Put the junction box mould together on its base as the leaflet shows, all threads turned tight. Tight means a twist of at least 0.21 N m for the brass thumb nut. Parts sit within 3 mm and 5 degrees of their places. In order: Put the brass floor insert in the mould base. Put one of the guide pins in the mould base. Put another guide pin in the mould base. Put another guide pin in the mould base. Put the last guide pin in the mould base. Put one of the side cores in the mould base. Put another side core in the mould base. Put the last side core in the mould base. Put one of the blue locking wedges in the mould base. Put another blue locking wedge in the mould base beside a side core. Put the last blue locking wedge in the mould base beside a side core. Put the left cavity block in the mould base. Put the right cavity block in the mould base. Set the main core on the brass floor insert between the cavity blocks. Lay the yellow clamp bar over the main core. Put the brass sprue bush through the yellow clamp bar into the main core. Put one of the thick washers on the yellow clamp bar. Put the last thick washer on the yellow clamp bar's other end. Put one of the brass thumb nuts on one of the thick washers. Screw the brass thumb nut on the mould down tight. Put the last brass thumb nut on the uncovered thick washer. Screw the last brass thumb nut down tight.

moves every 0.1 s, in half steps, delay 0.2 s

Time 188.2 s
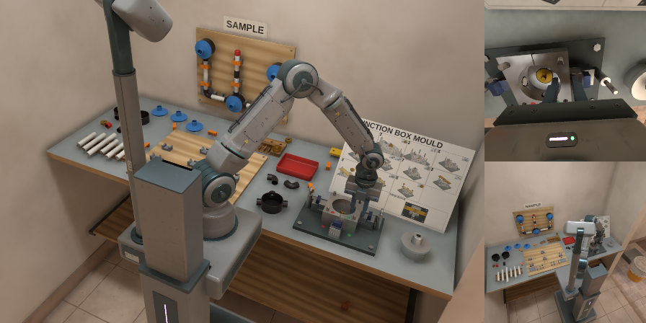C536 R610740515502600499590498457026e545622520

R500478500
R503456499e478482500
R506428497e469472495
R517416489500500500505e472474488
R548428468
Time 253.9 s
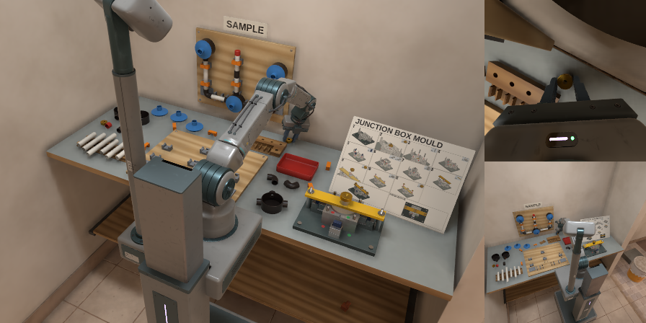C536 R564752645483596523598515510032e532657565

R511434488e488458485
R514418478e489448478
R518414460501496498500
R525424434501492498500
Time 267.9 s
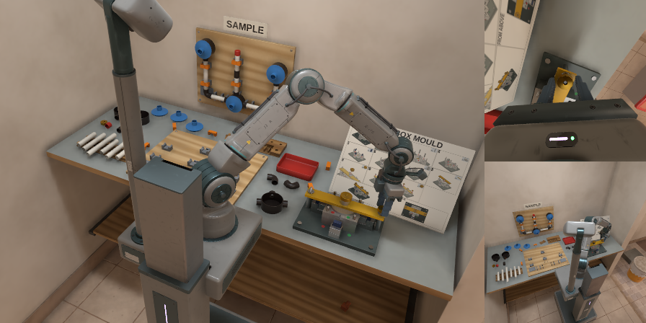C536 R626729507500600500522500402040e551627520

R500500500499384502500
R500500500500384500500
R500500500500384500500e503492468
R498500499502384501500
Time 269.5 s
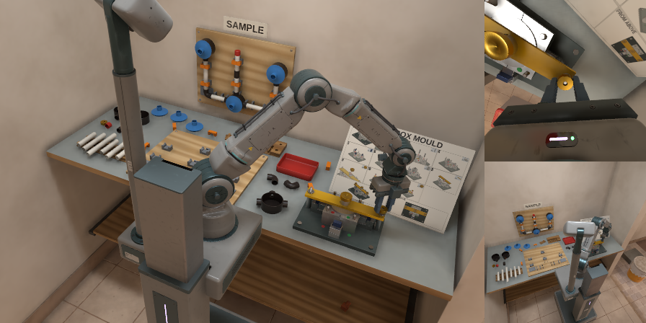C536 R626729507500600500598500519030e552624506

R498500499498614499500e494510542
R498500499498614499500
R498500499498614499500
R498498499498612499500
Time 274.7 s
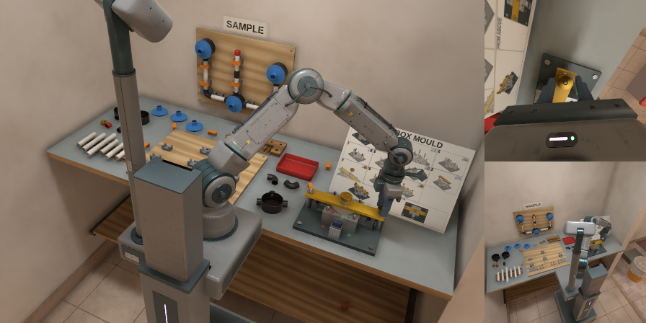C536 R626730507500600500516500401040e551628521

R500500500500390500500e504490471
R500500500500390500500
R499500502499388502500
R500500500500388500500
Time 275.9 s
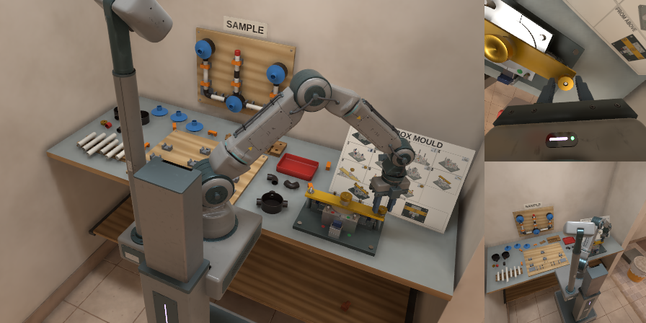C536 R626730507500600500598500518031e552624506

hold
R498500499500516500500
R498500499500556500500
R498500499500592500500
R498500499500610500500e495510540
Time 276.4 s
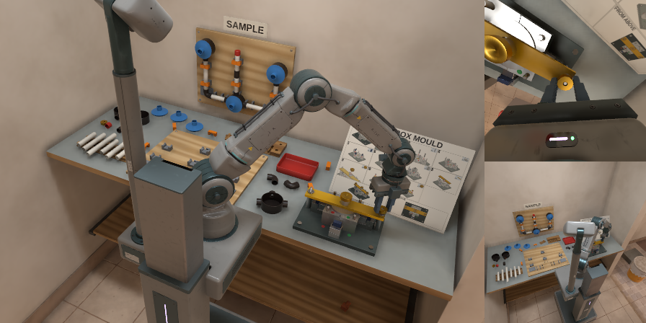C536 R626730507500600500599500511031e552624508

R498498499500614500500
R498498499498614499500
R498498499498614499500
R498498499498612499500
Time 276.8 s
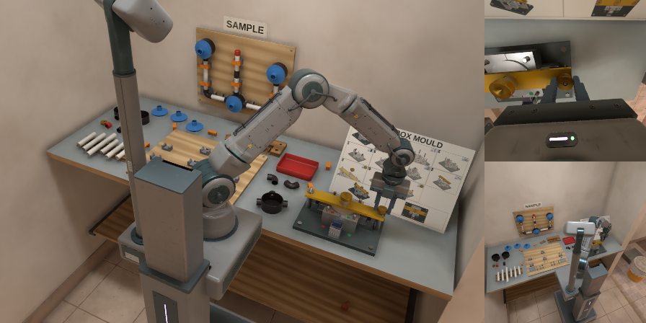C536 R626730507500600501580500441031e551626515

R498498499498612499500
R498498499498614499500
R498498499498614499500
R497498501498612499500e495520545
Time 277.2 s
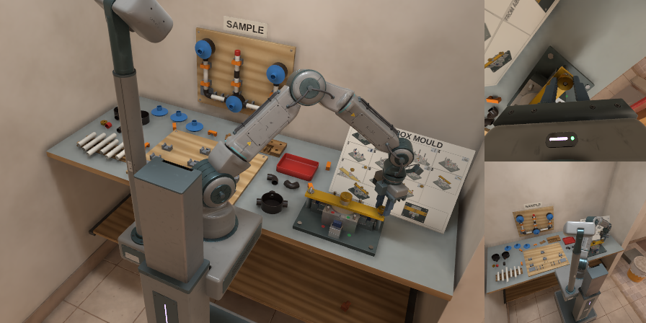C536 R626730507500600500516500401031e551629522

R497498501498612499500
R497498501498612499500
R497498501500612500500
R497498501500612500500
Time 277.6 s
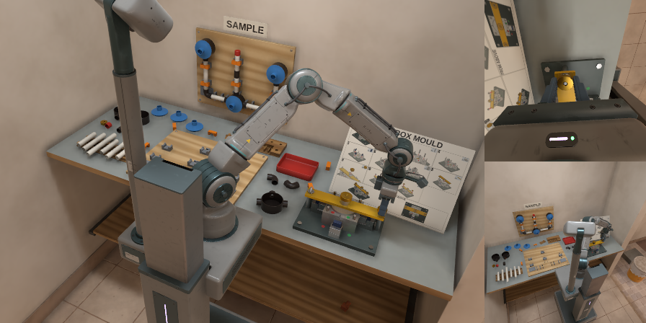C536 R626730507500600500442500419031e551633529

R497498501498612499500e496528538
R497498501498614499500
R497496501498614499500
R499496502501612498500
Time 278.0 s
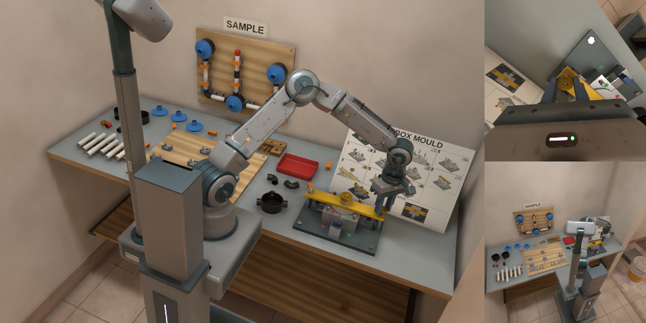C536 R626730507500600500401500483031e550638536

R499496502501612498500e498530530
R499496502499612497500
R499496502499612497500
R499496502499612497500
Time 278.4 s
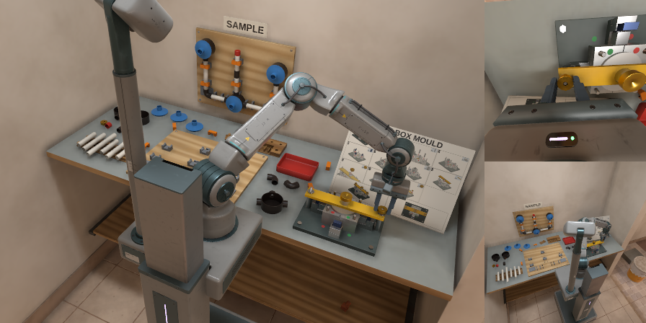C536 R626730507499600500418499557031e551644542

R499496502499612497500e500532527
R499496502499612497500
R499496502498596499500
R500496500498556499500
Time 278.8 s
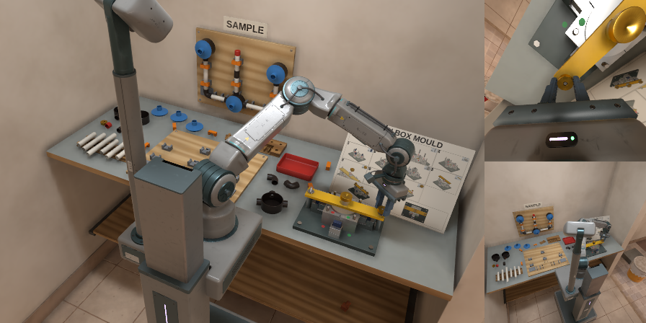C536 R626730507500600501482499598031e551650547

R500496500498520499500
hold
hold
R499496502500500500510
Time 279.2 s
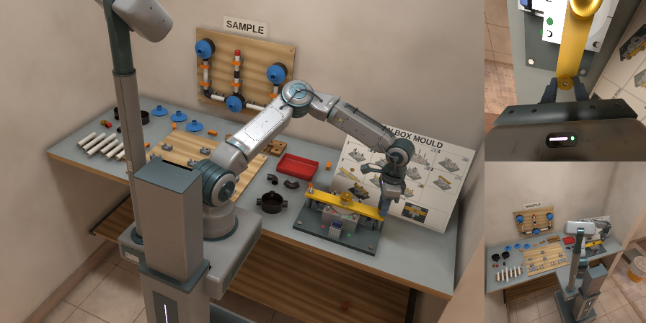C536 R626730507500600500516500599031e551652548

R499496502500500500509
hold
hold
R501502498498482499500
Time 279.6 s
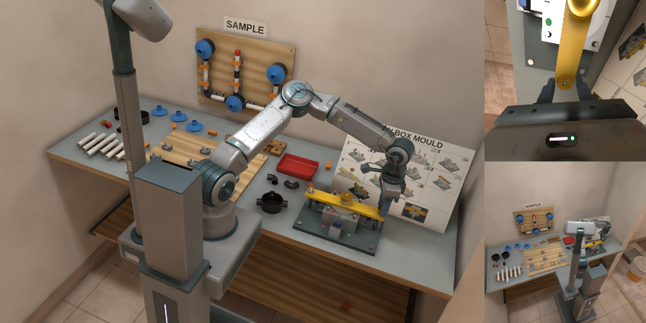C536 R626730507500600501517499599040e551651548

R499502497499444502500
R498500499499408502500e500480487
R501498498500390500500
R500500500500388500500
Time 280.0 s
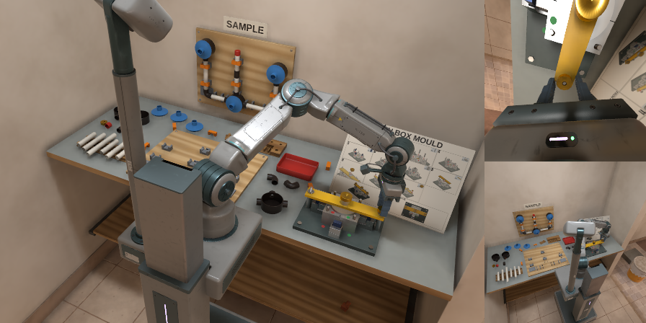C536 R626730507500600500501500600040e550650547

R500500500500388500500
R500500500501388503500e501474476
R500500500501388503500
R500500500499388502500
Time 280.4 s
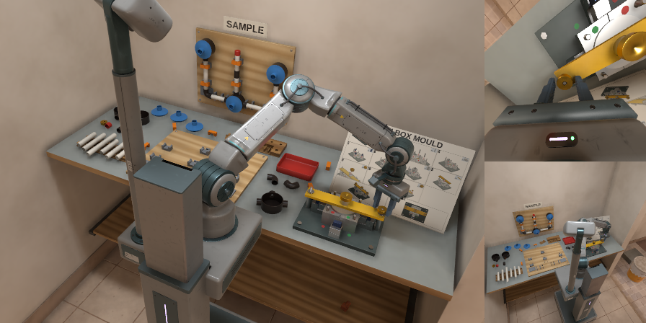C536 R626730507500600500425500566040e550643541

R500500500500388500500
R500498500500388500500
R500498500502388501500e501476471
R500500500501388503500
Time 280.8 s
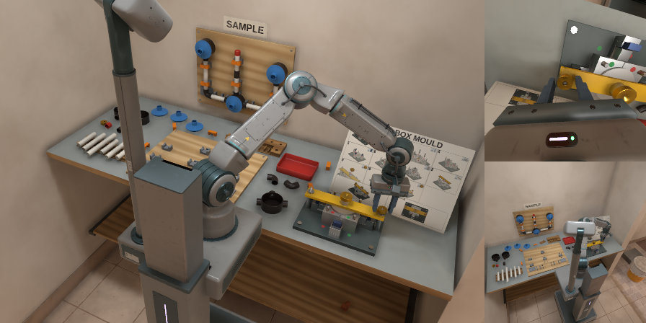C536 R626730507500600500400500494040e550637535

R500502500499388502500
R500500500500388500500
R498500499500388500500
R500498500502388501500
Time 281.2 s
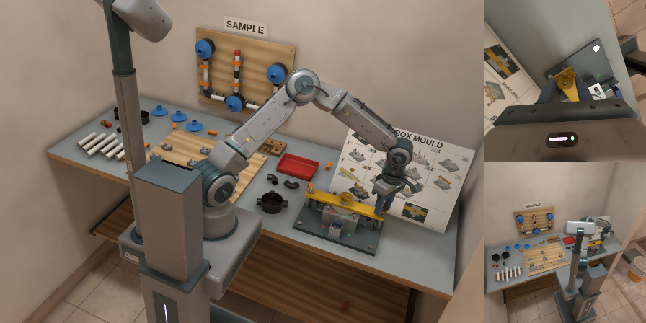C536 R626730507500600500426500433040e551634531

R500500500501388503500
R501500498499388502500e503486468
R500500500500388500500
R499500502500388500500
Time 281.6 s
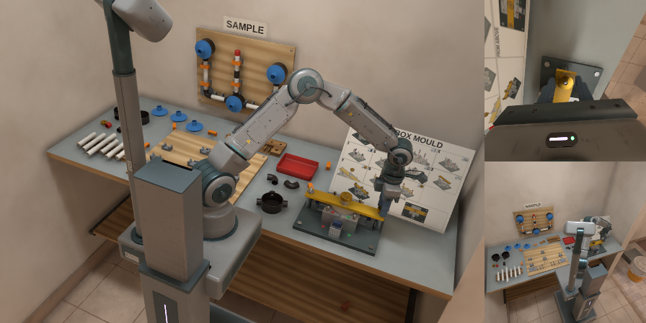C536 R626730507500600500504500400040e551629522

R500500500502388501500
R498500499501388503500
R500500500500388500500e504490471
R500500500500388500500
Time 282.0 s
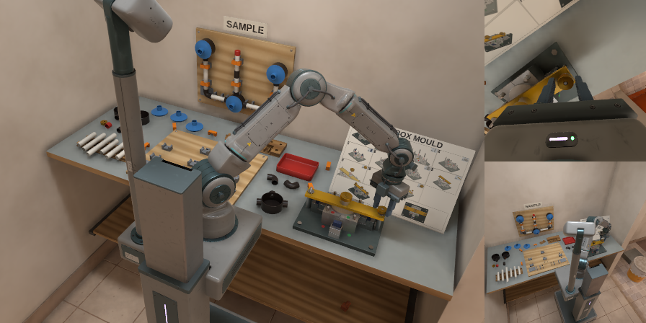C536 R626730507500600500573500432040e552626514

R499500502500390500500
R500500500502406501500
R500500500500444500500
R500500500500480500500
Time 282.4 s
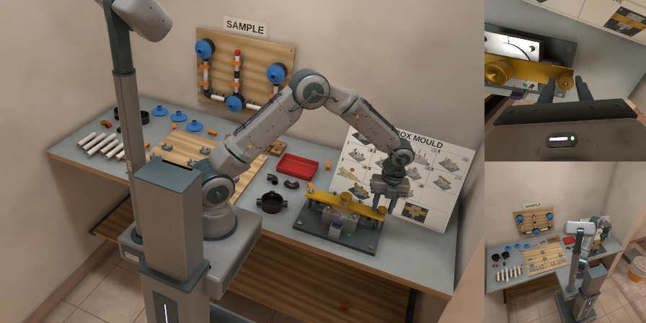C536 R626730507500600500600500493040e552624510

hold
R498500499500500500460
hold
R498500499
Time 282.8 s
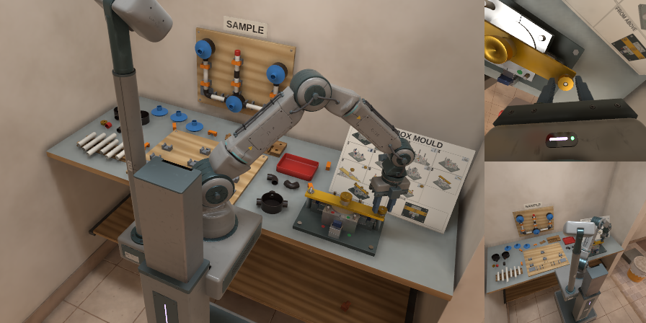C536 R626730507500600500598500518040e553624507

hold
R498500499500518500500
R498500499500558500500
R498500499500594500500
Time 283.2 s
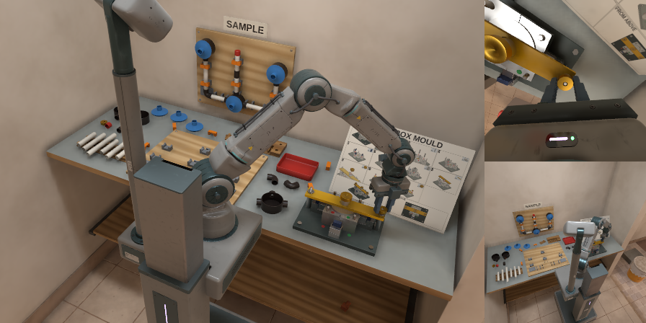C536 R626730507500600500599500515031e552624507

R498500499500610500500
R498500499498612499500
R498500499498614499500e493512544
R498498499498614499500
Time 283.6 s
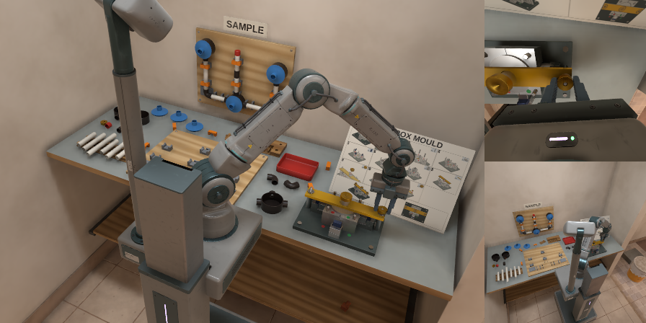C536 R626730507500600500586500449031e552625513

R498498499498614499500
R496498498498614499500
R496498498498614499500
R497498501498614499500
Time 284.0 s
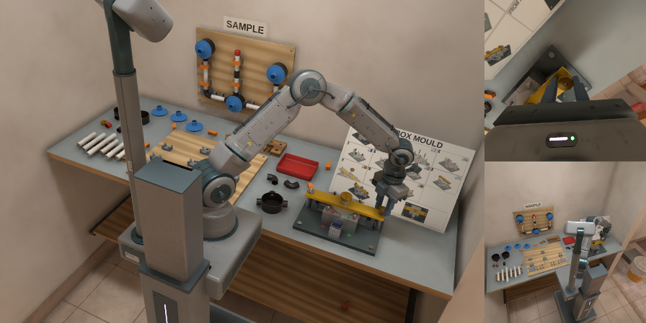C536 R626730507500600500525500403031e551628520

R497498501498614499500e496522543
R497498501498616499500
R497498501498614499500
R497498501498614499500
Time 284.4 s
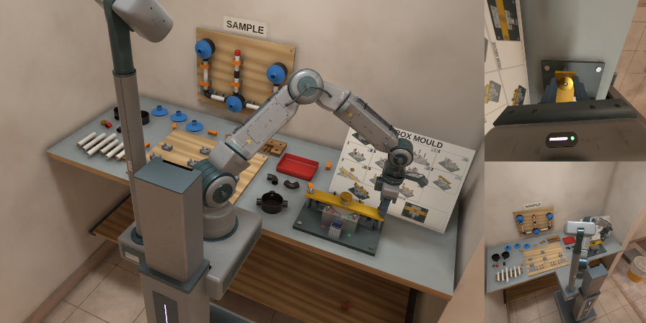C536 R626730507500600500450500414031e551632528

R497498501498614499500
R497498501500614500500e498530539
R497498501500614500500
R497498501500614500500
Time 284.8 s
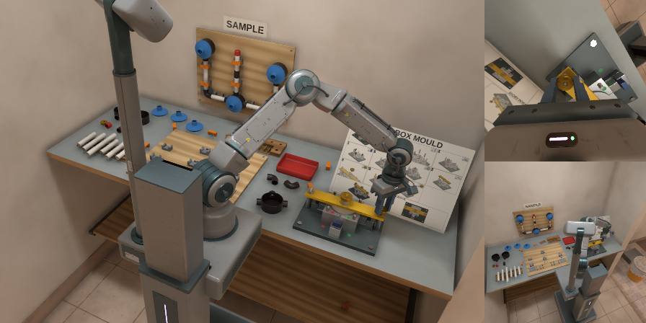C536 R626730507500600500403500474031e551637535

R499498502498612499500
R499496502498612499500
R499496502499612497500e498532530
R499496502499612497500
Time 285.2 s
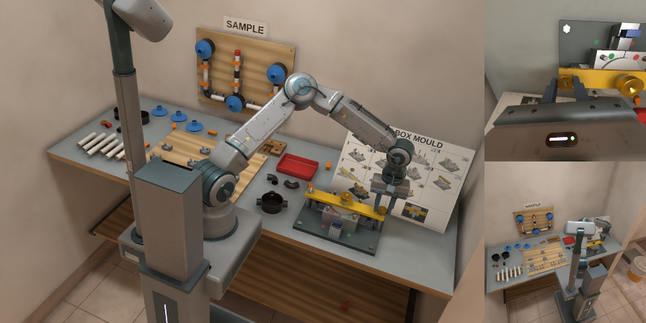C536 R626731507499600500409499541031e551641539

R499496502499612497500
R499496502499612497500
R499496502499614497500e499530524
R499496502499596497500
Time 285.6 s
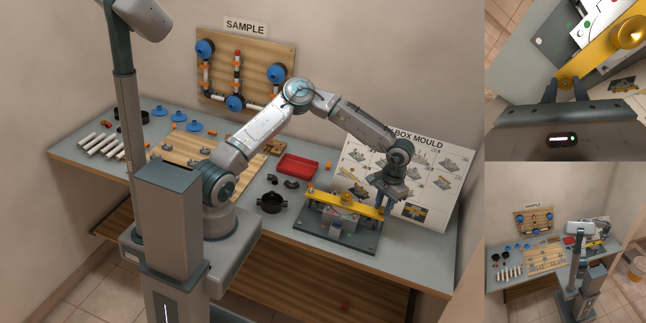C536 R626731507499600500473499596031e551648545

R500496500498556499500
R500496500498520499500
hold
hold
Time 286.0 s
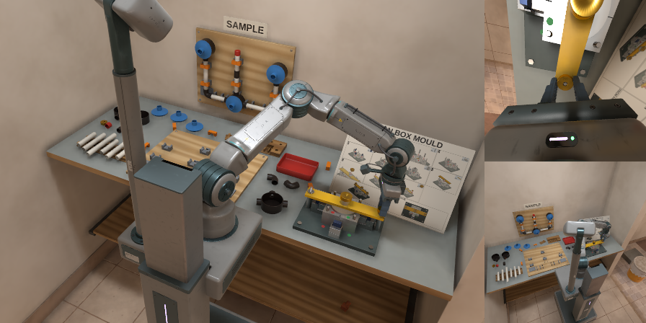C536 R626731507500600501517500599031e551652548

R500496500500500500510
R500496500500500500509
hold
hold
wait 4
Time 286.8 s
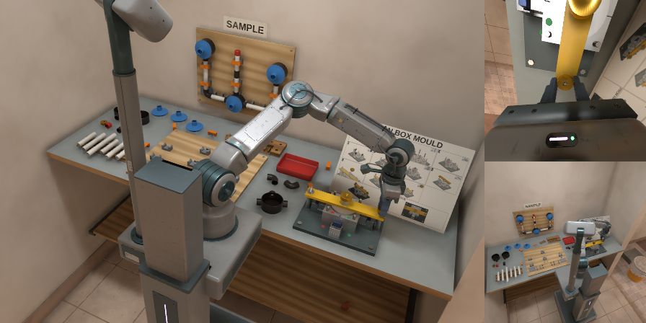C536 R626730507500600501517499599040e551652548

R500502500500484500500
R500502500500444500500
R498500499499408502500e497480487
R498500499499390502500
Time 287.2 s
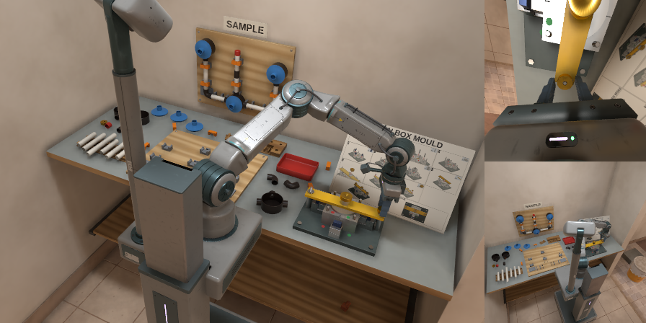C536 R626730507500600500514500599040e551652548

R500500500499388502500
R500500500500388500500
R500500500500388500500e500472478
R500498500502388501500
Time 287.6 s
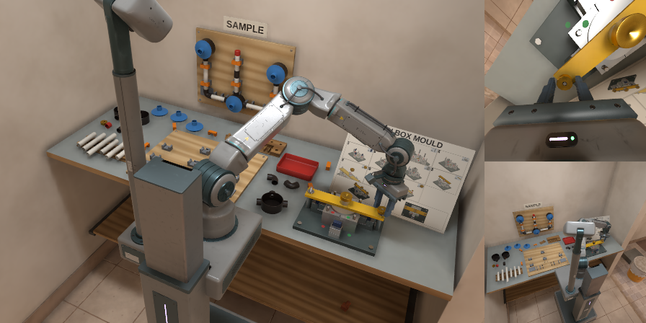C536 R626730507500600500440500580040e550645543

R500498500501388503500
R500500500499388502500
R500500500500388500500e499474475
R499500502502388501500
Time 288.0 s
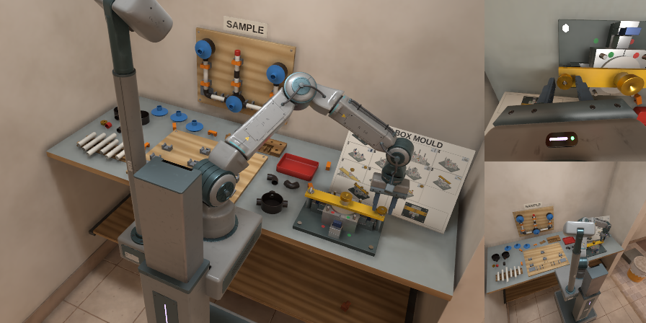C536 R626730507500600500401500515040e550639537

R498500499501388503500
R501500498500388500500
R500500500500388500500
R500500500500388500500e500480469
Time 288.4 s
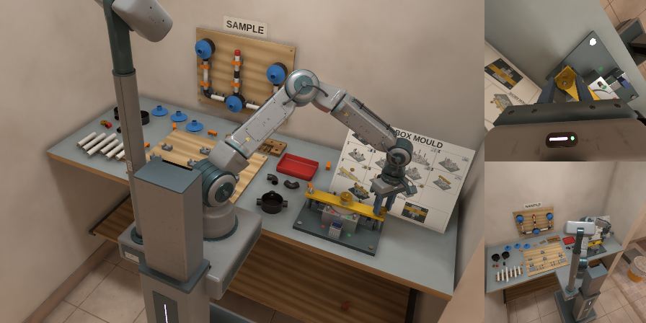C536 R626730507500600500419500441040e551634531

R500500500499388502500
R500500500499388502500
R500498500502388501500
R500500500502388501500
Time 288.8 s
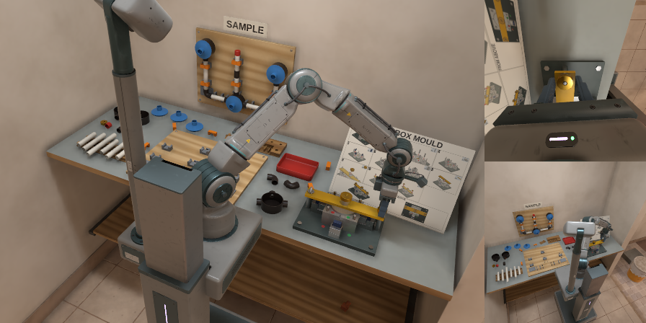C536 R626731507500600500484500401040e551630524

R500500500500388500500
R500500500499388502500e504490471
R498500499499388502500
R500500500502388501500
